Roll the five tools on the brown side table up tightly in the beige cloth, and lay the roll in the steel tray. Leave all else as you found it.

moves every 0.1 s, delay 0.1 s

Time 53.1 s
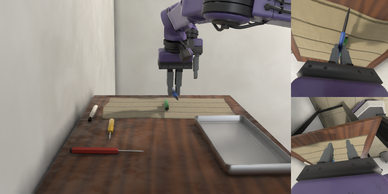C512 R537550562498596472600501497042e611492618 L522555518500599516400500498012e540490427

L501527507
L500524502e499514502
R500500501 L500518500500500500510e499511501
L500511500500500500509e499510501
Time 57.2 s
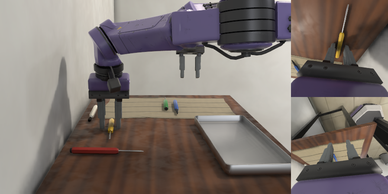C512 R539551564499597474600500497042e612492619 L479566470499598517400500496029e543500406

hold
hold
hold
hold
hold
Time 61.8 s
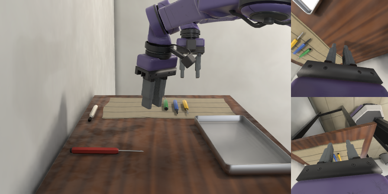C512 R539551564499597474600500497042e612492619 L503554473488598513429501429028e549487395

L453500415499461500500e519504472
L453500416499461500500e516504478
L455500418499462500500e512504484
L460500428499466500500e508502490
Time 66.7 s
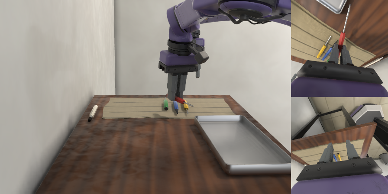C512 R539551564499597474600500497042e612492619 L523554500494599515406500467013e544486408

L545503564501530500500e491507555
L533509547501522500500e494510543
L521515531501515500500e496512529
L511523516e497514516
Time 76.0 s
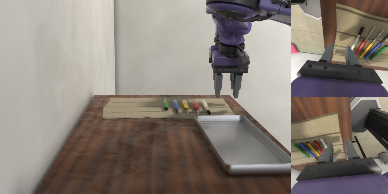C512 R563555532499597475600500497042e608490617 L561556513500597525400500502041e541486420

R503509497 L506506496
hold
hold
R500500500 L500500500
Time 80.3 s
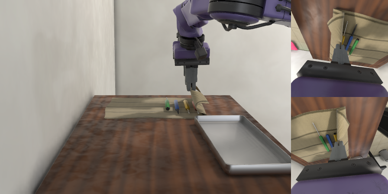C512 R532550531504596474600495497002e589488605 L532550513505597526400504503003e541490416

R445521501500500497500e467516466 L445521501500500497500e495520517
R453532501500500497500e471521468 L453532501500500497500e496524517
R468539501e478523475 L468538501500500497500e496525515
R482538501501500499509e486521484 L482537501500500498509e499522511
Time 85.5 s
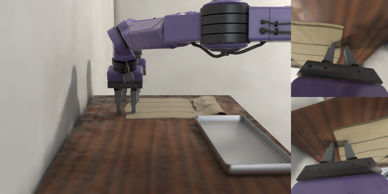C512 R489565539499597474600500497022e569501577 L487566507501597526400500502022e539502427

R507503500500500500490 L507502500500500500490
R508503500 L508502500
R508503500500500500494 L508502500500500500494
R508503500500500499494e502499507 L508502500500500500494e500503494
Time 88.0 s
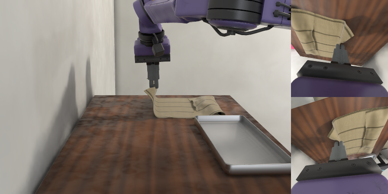C512 R511546538508596474600491497002e579488594 L510546506507596526400506502003e541491415

R587491497500499487500e537490533 L586492497499501491500e508488481
R588498497500499487500e537495530 L587498497500501491500e506492485
R587505497499500487500e537500528 L587505497500500491500e504496489
R586510498499500487500e536504526 L586510497500500491500e503498493
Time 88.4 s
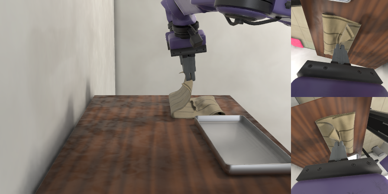C512 R537542538520594474598479498002e591484605 L536542506515595526401515502003e543487409

R585516497499500487500e535508524 L585516497499500491500e500502498
R583520497500499488500e534511522 L583521497499500491500e498505503
R579523497500499489500e531514519 L578524497499500492500e496507508
R572525498500500490500 L571526497500500493500e495508511
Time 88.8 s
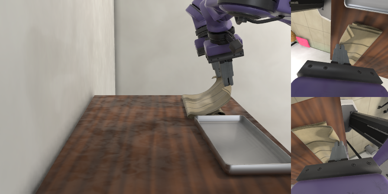C512 R563546537531591473594467497002e603486614 L563546505523594525403523502003e544487408

R562525498500500491500 L561525497500501494500e494509512
R551524498500500492500 L552524498500501495500e494509515
R540521498 L540520498500501496500e495510514
R529517499499500496523 L530517499500500497522
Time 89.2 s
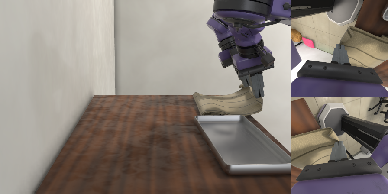C512 R584554537540588473591458498002e611491618 L583554505529592525405530502003e542489412

R519510499 L518510499
R510503499500500498500 L510504500
R504496500 L504496500
R500490500 L501490499
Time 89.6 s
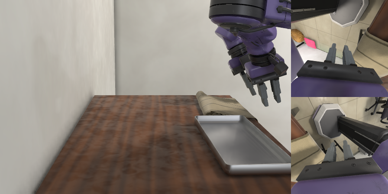C512 R592558537543586473589455498025e614493620 L591558504532592525405532502025e541491415

R499482500 L499482499
R498477501500500501503 L498477499500500500504
R489478503500500504500 L489478498500500502500
R478484507500500507517 L477484495500500505520e505493485
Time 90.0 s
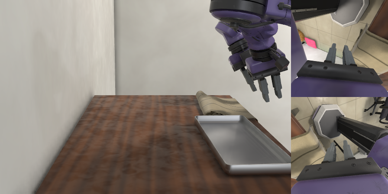C512 R592554537543586473589455498028e615491620 L591554504532591525405532502026e542488414

R459492512501500513500 L458492490500500509500
R442498517501500518518 L441497486500500513518
R428501521502500523500e495501499 L427500482499500516500e511499469
R421502524502499526517 L420501481499500518516e511501470
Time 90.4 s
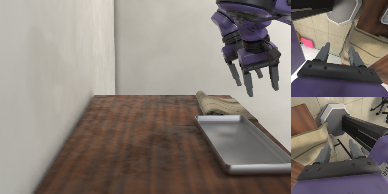C512 R582550540533591474594465497063e615489620 L581550502525594525403525502064e544486408

R425503523502499525500 L424503482499500518500e510502475
R435505520502500522500 L433505484499500516500e508504480
R453506515501500516500 L451505488499500512500
R469505510501500511500 L469505492
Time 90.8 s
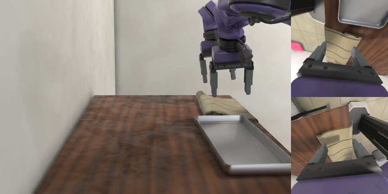C512 R558551546509596475600490498080e613490619 L557551496507597525400507502080e547486399

R484504505 L484503496500500504500
hold
hold
hold
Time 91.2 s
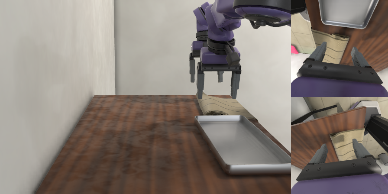C512 R551552549500597476600499498080e612491619 L549552494501597524400501502080e548487397

R500500500
hold
hold
hold
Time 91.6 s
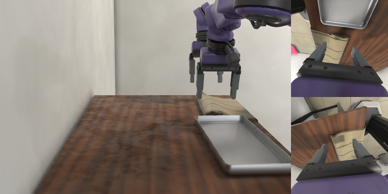C512 R550552549500597476600500498080e612491619 L549552494501597524400500502080e548487397

hold
hold
hold
hold
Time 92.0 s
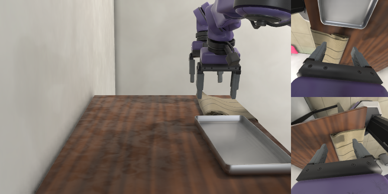C512 R550552549500597476600500498080e612491619 L549552494501597524400500502080e548487397

hold
hold
hold
hold
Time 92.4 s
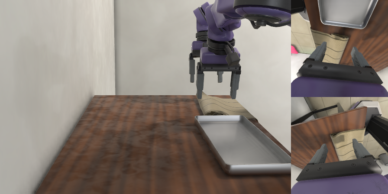C512 R550552549500597476600500498080e612491619 L549552494501597524400500502080e548487397

hold
hold
hold
R500507500 L500507500
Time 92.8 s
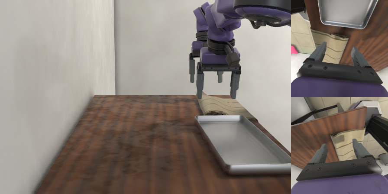C512 R550552549500597476600500498080e612491619 L549552494501597524400500502080e548487397

R500514500 L500514500
R500521500 L500521500
R500523500 L499524500
R500523500 L500524500
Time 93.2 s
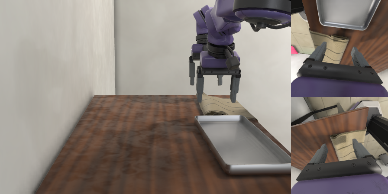C512 R550555549500597476600500498080e612492619 L549555494501597524400500502080e548489398

R501522500 L500523500e497513501
R501520500 L500519500e497513503
R500516500500500500460 L500516500500500500460
R500511500500500500460 L500511500500500500460
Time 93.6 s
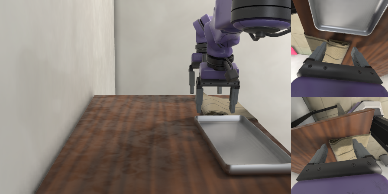C512 R550562549500597476600500498080e611494619 L549563494501597524400500502080e547492398

R500506500500500501460 L500507500500500500460
R500503500500500501490 L500503500500500501490
R500501500500500500490 L501502500500500500490
R500501500500500500490 L501501500500500500490
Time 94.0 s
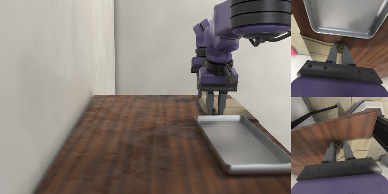C512 R550565549499597476600500498030e611495619 L549565494501597524400500502020e546494399

R500501500500500500490 L500501500500500500490
R500501500500500500490 L500501499500500500495
R500501500500500500494 L500501499500500500491
R500501500500500500494 L500501499499500500494
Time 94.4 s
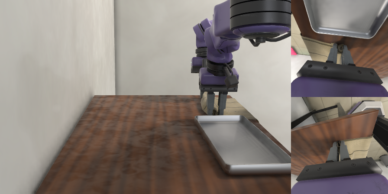C512 R550565549499597476600500498011e611495619 L549565494501597525400500502012e546494398

L499501500499500500495
hold
hold
hold
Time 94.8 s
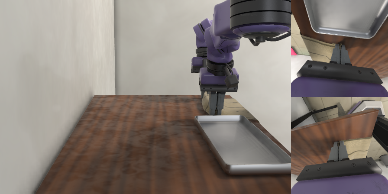C512 R551565549499597476600500498006e611495619 L549565494500597524400500502007e546494399

hold
hold
hold
hold
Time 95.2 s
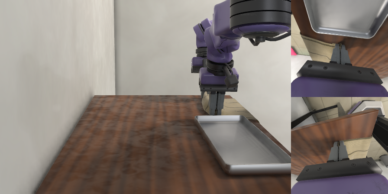C512 R551565549499597476600500498006e611495619 L549565494500597524400500502007e546494399

hold
hold
hold
R496491501 L496491500
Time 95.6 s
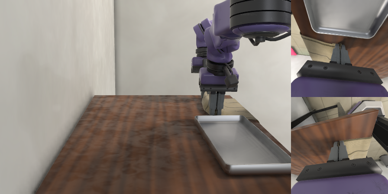C512 R551565549499597476600500498006e611495619 L549565494501597524400500502007e546494399

R491480501e498496499 L492480500
R483464501 L484464500
R477453501 L478453500
R468446501 L469446501e505480497
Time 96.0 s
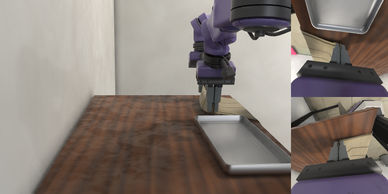C512 R547559549499597476600500498006e610494618 L546559494501597524400500502006e547491398

R461444501 L461444501e504481499
R453446501 L453446501e502484503
R448449501 L448449501e500484509
R444454501 L444454502e497487514
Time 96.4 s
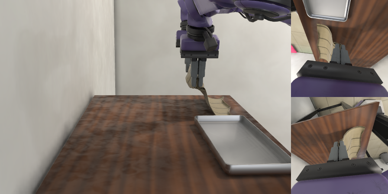C512 R535542549499597476600500498006e604487614 L533542494501597524400500502006e548485398

R441458502 L441458502e495490518
R437464502 L438463502
R435469502 L435468502
R435474502e456495453 L435474501
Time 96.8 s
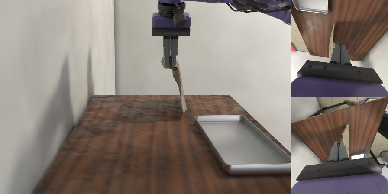C512 R516528550500597476600500498006e592481605 L515529495501597524400500502006e547481403

R437478502e457500449 L437479501
R446484501 L446484501
R458491501 L458490501
R480501501 L480500500
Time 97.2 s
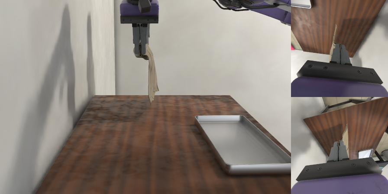C512 R497521550500597475600499498006e578479589 L496522495501597524400501503006e544480413

R501510500 L502510500e499507496
R520521501 L521521499
R532529500 L532529499
R537537500 L537537499
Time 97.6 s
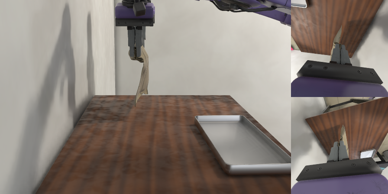C512 R497525550499597476600500498006e576481586 L495525495501597524400500502006e543481415

R539542499 L538542499
R539545499e524516534 L538545498e503517478
R540545499e524518531 L539545498e503518479
R541545499e524518528 L540544498e502518483
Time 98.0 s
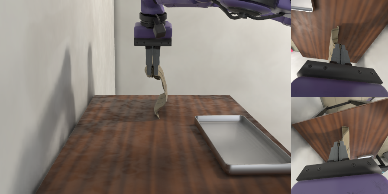C512 R509538550499597476600501498006e584483598 L507538495500597524400500502006e544485407

R542543499e524516526 L541542499e503516485
R542542498e524515523 L542541499
R540540498e522515520 L540540499
R535537498e519514516 L535537499
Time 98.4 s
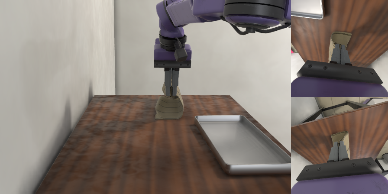C512 R521552550499597476600501498006e592489607 L520552495500597524400500502006e545490402

R528534499e513513511 L528534498
R519528500e508512507 L519528499
R511523500500500499517 L511523499500500500518
L505514500
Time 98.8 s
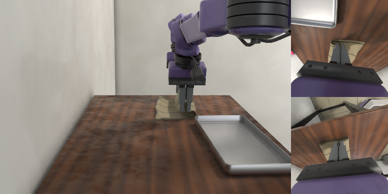C512 R530562549499597476600500498006e597493611 L529562495500597524400500502009e546494400

R502506500 L502506500
R500496500 L500496500
R500489500 L500489500
R500478500 L499478500
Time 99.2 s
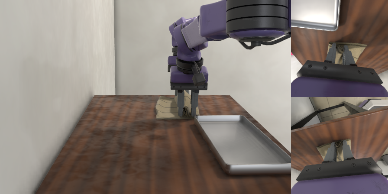C512 R531564549500597476600500498023e597494612 L529564494500597524400500502024e545495400

R498469499500500500504 L498469501500500500504
R491465496 L491465505
R481467491500500500507 L482467510501500499507e498488509
R464477484499500500500 L466477518e492496522
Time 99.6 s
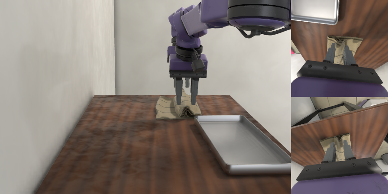C512 R530555549499597476600500498035e597491612 L528555495500597524400499502035e546491400

R451489479499500500507 L452489524501500499507e489503529
R445501476 L447501526501500500500e487509535
R449509477499500500500 L450509525
R462511482 L463511519501500501500
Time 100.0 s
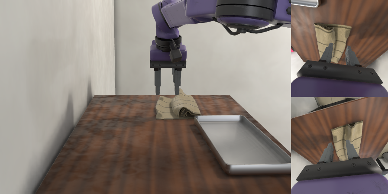C512 R515551543500597475600499498041e587489603 L514551502501597525400501502042e543491408

R475510488 L476510513
R487507494 L488507507501500501500
hold
hold
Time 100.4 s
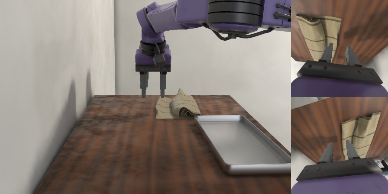C512 R507554539500597474600499498041e579491595 L506554506501597526400500502042e541493416

hold
hold
R507508500 L505508499
R513517500 L511517499
R515525500e506512510 L513525499
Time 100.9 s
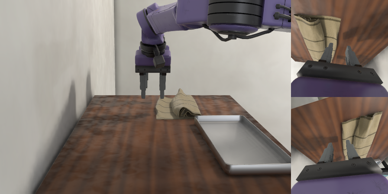C512 R508555539500597474600500498041e579491595 L506556506501597526400500502042e540494416

R513527500 L511527500e500513496
R508525499 L506525500
R504521500499500500490 L503521500500500500490
R504513499 L503513500
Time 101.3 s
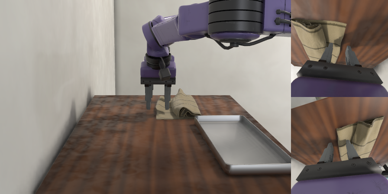C512 R511563539500597474600500498041e581495597 L510564506501597526400500502037e540497415

R505507500500500500490 L505507500500500500490
R508503500 L507502500
R507503500500500500491 L508502499500500500490
R508503500500500500500 L508502499
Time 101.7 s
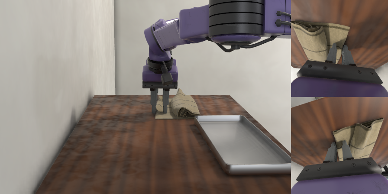C512 R513565538499597474600500498012e581496598 L511566506500597526400500502012e540498415

R508503500500500500494 L507502500500500500494
R508503500500500500494 L508502500500500500494
R508503500 L507502500
R505503501500500499495 L505502500
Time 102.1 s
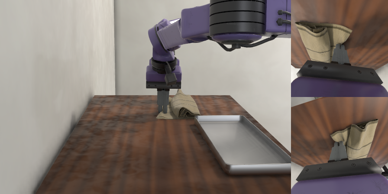C512 R515565538499597474600501498003e583495600 L514566506500596526400499502003e541498414

R504502501
R501499501 L501498500
R500494501 L500494500
R500489500 L501488500
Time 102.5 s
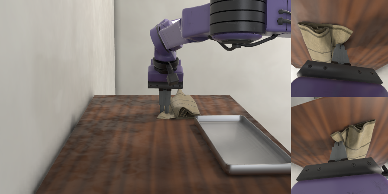C512 R516565538499597474600500498002e584495601 L514566506500597526400500502003e541497413

R502484500 L502484500e501495497
L503487499
R502492500
hold
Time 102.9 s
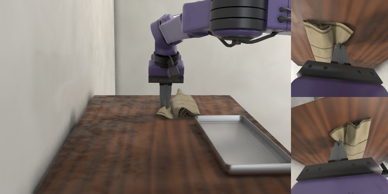C512 R517561538499597474600500498002e584493601 L515561506500597526400500502003e541496413

hold
hold
hold
R507492500500500499500 L507491500500500499500
R514484500500500498500 L514483500500500498500
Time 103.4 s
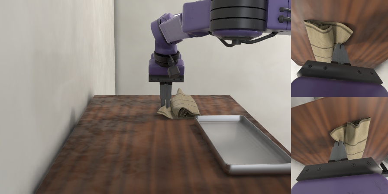C512 R517561538500597474600500498002e584493601 L515561506500597526400500502003e541496413

R522477499500500497500e513489510 L522475500500500497500
R528473499e515490512 L529472499500500497500
R532474499500500497500 L533473499499500497500
R534476499 L536475499
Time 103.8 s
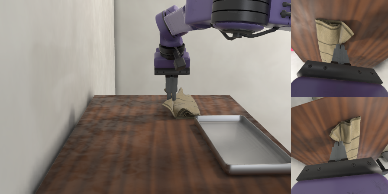C512 R522555538501596474600498498002e587490603 L521555506503596526400502502003e542492411

R536479499 L538478499499501498500e505485492
R538481499500500498500 L540481498500501498500e505488493
R540485499500500498500 L541485498e504491494
R541489499 L542489499500500498500e504489495
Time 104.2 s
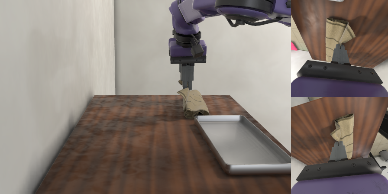C512 R533548538503596474600496498002e594487608 L532548506505597526400504502003e543487409

R542495499500500498500 L543494499e503491497
R542498499500500498500 L543498499500500498500e503492498
R542502498500500498500 L543502499e502494499
R541505498500500498500 L542507498500500498500e501496501
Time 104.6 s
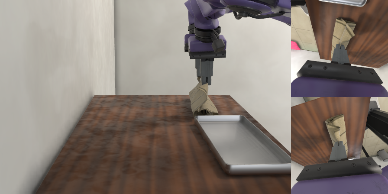C512 R546545538504596474600495497002e601485613 L545545505506596526400505502003e545484408

R536514498500500497500 L537515498500500498500e499501503
R529522499 L530524499500500497500e496510503
R518529500500500497500 L519531499
R509532500 L509534500500500497500
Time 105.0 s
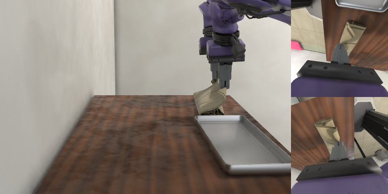C512 R558549537506596474600493497002e607487616 L558548505508596526400507502003e544484408

R501528500500500498500 L501530500
R498523500500499498523 L497524500500500498522
R502513500 L502513500
R508504499 L508505499
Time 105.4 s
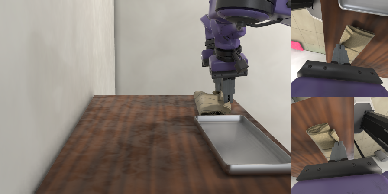C512 R560558537509596474600490497007e607490616 L559558505510596526401510502014e543489409

R510496499 L510496499
R507489500 L507489499e501497499
R503481500 L503481500
R498476502500500500524 L498475498500500501525
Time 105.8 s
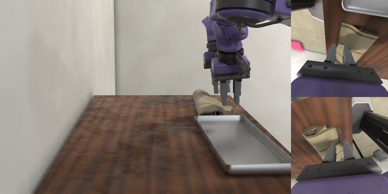C512 R562558537509596474599490498025e608490617 L562558505511596526401510502025e543488409

R490477508500500502500e507495502 L489476492499500502500
R481483516501500504540e507499503 L480482485499500504532
R470492525501500507525e506505503 L468492477499500506500
R463500531502500508510 L460499472499500508506
